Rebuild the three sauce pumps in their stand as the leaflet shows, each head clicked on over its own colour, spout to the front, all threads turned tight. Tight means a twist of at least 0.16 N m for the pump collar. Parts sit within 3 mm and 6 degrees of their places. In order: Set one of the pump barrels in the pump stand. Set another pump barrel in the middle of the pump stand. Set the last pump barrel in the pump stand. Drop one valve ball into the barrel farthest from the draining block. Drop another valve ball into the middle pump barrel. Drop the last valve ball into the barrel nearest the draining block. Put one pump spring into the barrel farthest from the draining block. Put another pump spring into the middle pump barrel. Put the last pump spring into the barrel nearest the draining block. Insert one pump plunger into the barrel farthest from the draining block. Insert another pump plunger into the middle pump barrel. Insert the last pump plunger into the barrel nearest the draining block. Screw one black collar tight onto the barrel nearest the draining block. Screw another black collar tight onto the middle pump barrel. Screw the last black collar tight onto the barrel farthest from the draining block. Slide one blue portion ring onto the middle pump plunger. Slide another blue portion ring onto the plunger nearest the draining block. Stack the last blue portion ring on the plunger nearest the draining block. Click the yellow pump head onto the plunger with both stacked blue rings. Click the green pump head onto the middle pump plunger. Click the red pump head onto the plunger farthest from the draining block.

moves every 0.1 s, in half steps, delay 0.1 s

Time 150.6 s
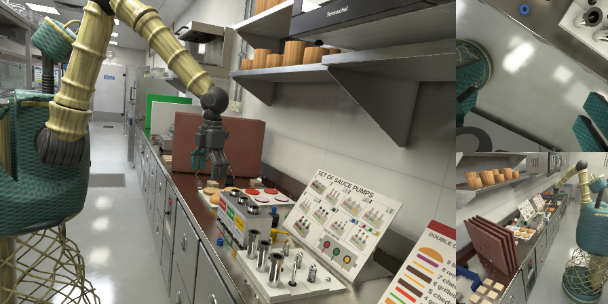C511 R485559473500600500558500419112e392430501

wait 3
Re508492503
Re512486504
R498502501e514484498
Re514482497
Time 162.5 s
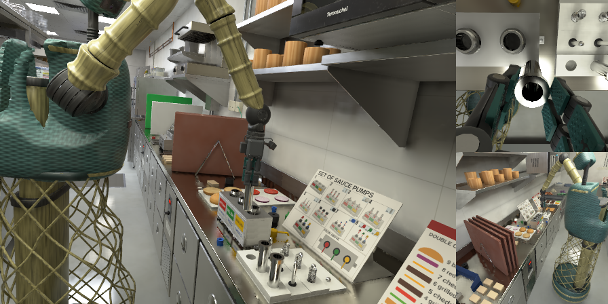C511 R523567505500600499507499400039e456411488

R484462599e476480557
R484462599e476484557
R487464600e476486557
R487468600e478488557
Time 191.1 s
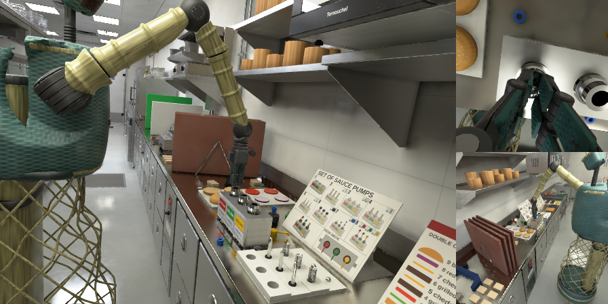C511 R515589561500600500526500403011e457430531

hold
hold
hold
R502502499
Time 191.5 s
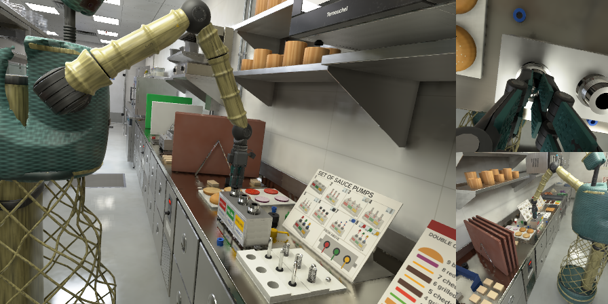C511 R515590561500600500526500403011e458431531

R504502498500500500515
R504502498
hold
hold
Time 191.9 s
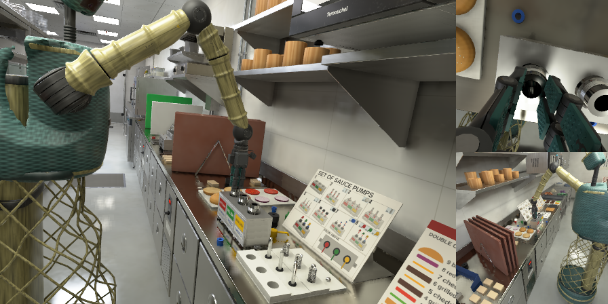C511 R516591561500600500526500403026e458432531

hold
hold
hold
R516482481
R534468461
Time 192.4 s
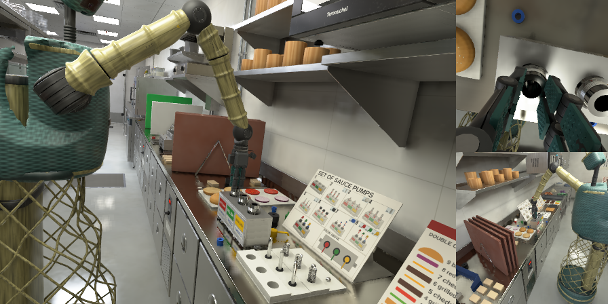C511 R516591561500600500526500403026e458432531

R551472440
R563488427
R570500422
R572506423500500500503
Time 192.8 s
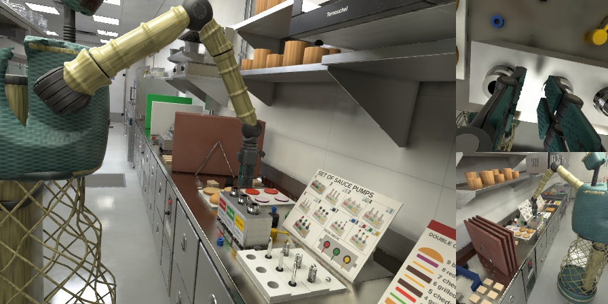C511 R526586549500600500526500403026e461431521

R570508422
R570508422
R568510423
R568512423
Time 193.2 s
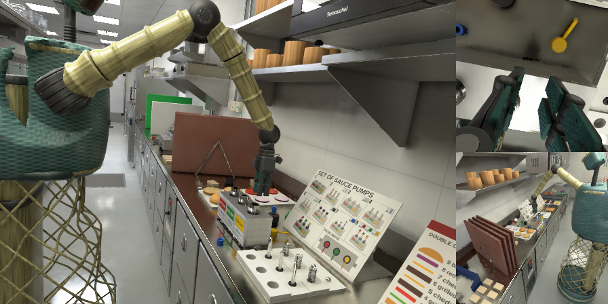C511 R541587532499600500526501403029e468438508

R569512425
R568516423
R562524423499500498503
R557534421
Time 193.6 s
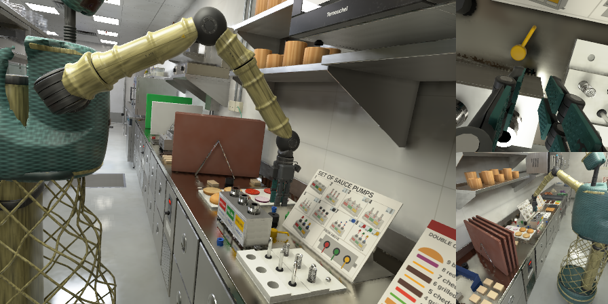C511 R556590515499600500526501403029e475447496

R549542420
R546546421
R544548422
R544548422
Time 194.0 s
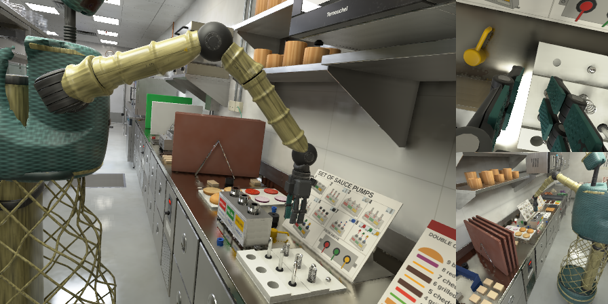C511 R568599497499600500526501403032e480460486

R545550424
R544554426
R540562434
R532568446
